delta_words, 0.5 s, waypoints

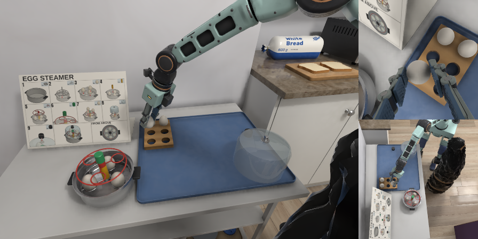R -119 416 598, -34 91 24, 57 0 82, 41. Base. Camera 544, 0 57 82, 100 0 0

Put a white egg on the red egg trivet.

R left 46 up 46 near 136 tipnear 1 ccw 28 tipleft 1 close 3
